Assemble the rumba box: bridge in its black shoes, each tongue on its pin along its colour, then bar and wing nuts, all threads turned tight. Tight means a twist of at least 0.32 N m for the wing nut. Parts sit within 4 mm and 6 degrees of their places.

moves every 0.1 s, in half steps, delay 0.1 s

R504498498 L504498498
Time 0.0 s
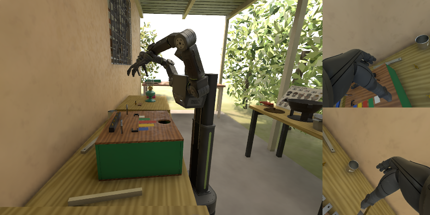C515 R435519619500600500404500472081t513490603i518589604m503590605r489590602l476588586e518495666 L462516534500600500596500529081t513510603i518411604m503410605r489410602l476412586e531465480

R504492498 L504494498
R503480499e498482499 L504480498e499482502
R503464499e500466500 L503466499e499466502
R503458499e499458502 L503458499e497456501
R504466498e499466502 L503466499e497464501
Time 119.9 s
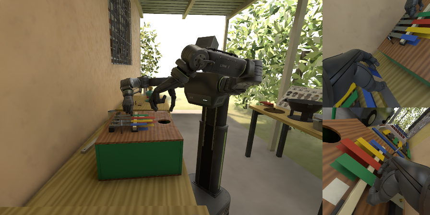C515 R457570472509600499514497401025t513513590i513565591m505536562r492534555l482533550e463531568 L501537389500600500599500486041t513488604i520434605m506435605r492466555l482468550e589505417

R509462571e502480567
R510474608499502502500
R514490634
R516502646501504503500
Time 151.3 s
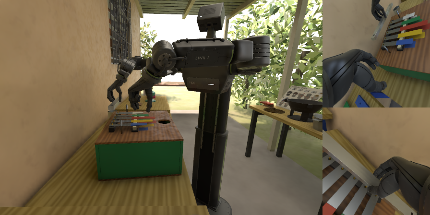C515 R438547465516599496403515481021t513520604i517554605m504554606r490553603l477550592e453495548 L482537388500600500583500445041t513488604i520434605m506435605r492466555l482468550e573489386

R565516464500494500500e486482450
R540526480e491492464
R519522491
hold
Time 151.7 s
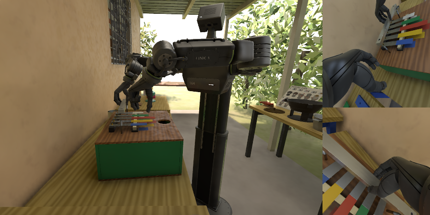C515 R448551459516599497403515478021t513520604i517554605m504554606r490553603l477550592e450491540 L482537388500600500583500445041t513488604i520434605m506435605r492466555l482468550e573489386

hold
hold
hold
R504504500500506500500
R504510500503510499500
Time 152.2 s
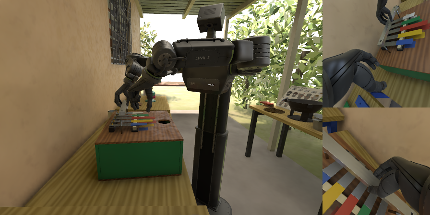C515 R448552458516599497404515478021t513520604i517554605m504554606r490553603l477550592e450491539 L482537388500600500583500445041t513488604i520434605m506435605r492466555l482468550e573489386

R504512500t500525492r500494498e496492479
R503510499e496490486
R502506501e499492490
R502504501e499496495
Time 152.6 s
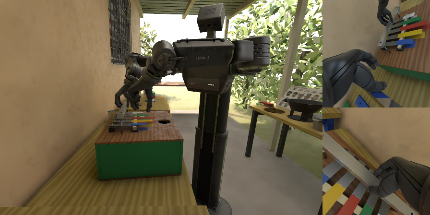C515 R448554458516599497403515482022t513520604i517554605m504554605r489553603l477550592e450490537 L482537388500600500583500445041t513488604i520434605m506435605r492466555l482468550e573489386

R503502502
R506500501
R507500500
R505500499502500501500
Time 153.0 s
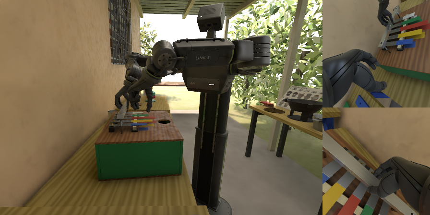C515 R448555459516599497403515482022t512519604i517554605m504553605r489552603l477550592e450490537 L482537388500600500583500445041t513488604i520434605m506435605r492466555l482468550e573489386

R504500498503500502500
R501502498
R501502498504500500500
R502502501504500500500
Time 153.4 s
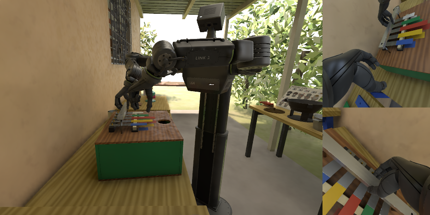C515 R448556458515599499403515483022t512519604i517554605m504553605r489552603l477550592e450490536 L482537388500600500583500445041t513488604i520434605m506435605r492466555l482468550e573489386

R504502500504500500500
R506502501
R506504501
R504506500502500501500
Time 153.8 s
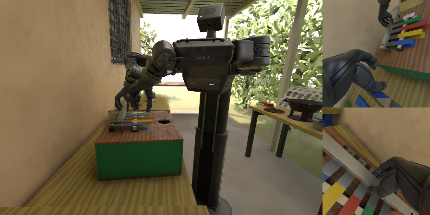C515 R448557458516599501403515483022t512519604i517554605m504553605r489552603l477550592e449490534 L482537388500600500583500445041t513488604i520434605m506435605r492466555l482468550e573489386

hold
hold
hold
hold
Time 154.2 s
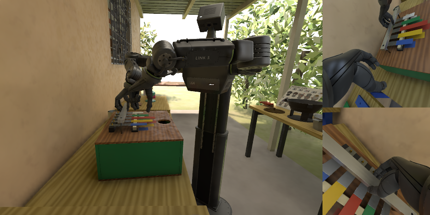C515 R448558458515599502403515483022t512519604i517554605m504553605r489552603l477550592e449490533 L482537388500600500583500445041t513488604i520434605m506435605r492466555l482468550e573489386

R502508501
R502518501
R502528501t501525492m500491495
R502530501
